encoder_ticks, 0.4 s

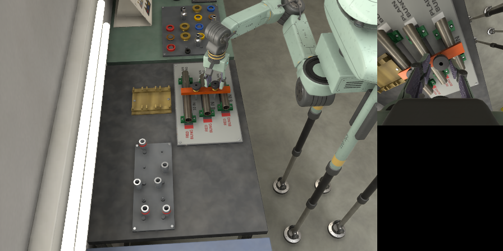R joints 91 102 -73 125 -70 98 -25, 555 -163 100, -1 0 -100, -88 47 1, 44. Torso joints 619. Base. Camera 717 838 1165, -3 -60 -80, -100 6 -1
3081,3204,1223,3470,1250,3161,1768,44,619,0,0,2048

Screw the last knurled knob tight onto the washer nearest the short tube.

3082,3199,1229,3471,1249,3165,1168,44,618,0,0,2048
